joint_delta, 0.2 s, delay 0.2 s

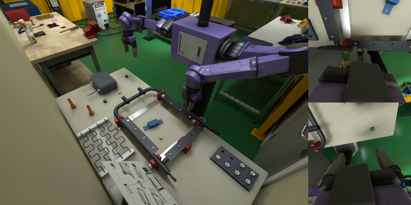R joints 150 96 49 134 -28 -138 94, 340 -350 253, 0 0 -100, 0 -100 0, 94. L joints 138 55 38 135 -56 -79 78, 361 209 151, 0 2 -100, -18 -98 -2, 17. Torso joints 756. Base. Camera 848 488 750, -45 -52 -73, -75 66 -2

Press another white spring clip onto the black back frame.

R500499501500501501501500 L384244633426512615590483
